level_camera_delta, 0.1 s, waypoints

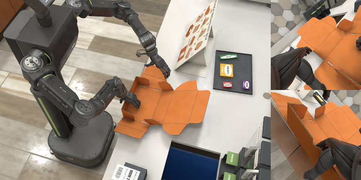R -80 1411 876, -15 99 1, 99 15 -5, 81, tips 13 -7 103, 17 89 104, 4 89 105, -11 90 102, -24 88 86. L 70 1327 1022, -13 99 -8, -81 -5 59, 81, tips 13 31 89, 18 -110 90, 3 -111 91, -11 -111 87, -26 -105 70. Base. Camera 2323, -3 83 56, 100 3 0

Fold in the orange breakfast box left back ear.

R496511499501500506487t500500500i500500500m501489503r500500500l500500500 L522502456496471508500t500499500i500499500m500500500r500500500l500499499 B500500500
